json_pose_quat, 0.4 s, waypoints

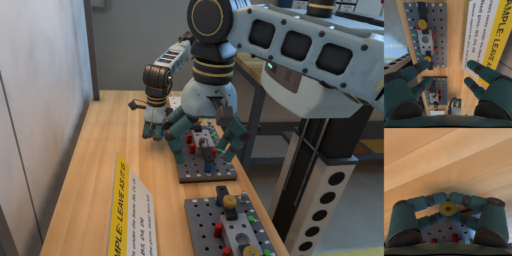R 451 -99 23, 0 0 -100, -36 -93 0, 1, tips 19 -8 108, 19 9 108, -19 9 108, -19 -9 108. L 403 300 251, 0 0 -100, 100 -1 0, 64, tips 19 40 124, 19 -39 124, -19 -40 124, -19 40 124. Base. Camera 513 667 516, -20 -84 -50, -98 18 9
{"right": {"position": [0.451, -0.099, 0.023], "rotation": [0.000, 0.983, -0.186, 0.000], "gripper": 0.001, "thumb": [0.019, -0.008, 0.108], "index": [0.019, 0.009, 0.108], "middle": [-0.019, 0.009, 0.108], "ring": [-0.019, -0.009, 0.108]}, "left": {"position": [0.403, 0.300, 0.251], "rotation": [0.000, -0.711, -0.703, 0.000], "gripper": 0.064, "thumb": [0.019, 0.040, 0.124], "index": [0.019, -0.039, 0.124], "middle": [-0.019, -0.040, 0.124], "ring": [-0.019, 0.040, 0.124]}, "base": [0.000, 0.000, 0.000]}

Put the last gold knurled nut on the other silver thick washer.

{"right": {"position": [0.433, -0.084, 0.064], "rotation": [0.000, 1.000, 0.016, 0.000], "gripper": 0.000, "thumb": [0.019, -0.005, 0.106], "index": [0.019, 0.004, 0.104], "middle": [-0.019, 0.004, 0.104], "ring": [-0.019, -0.004, 0.105]}, "left": {"thumb": [0.019, 0.041, 0.124], "middle": [-0.019, -0.039, 0.123]}}
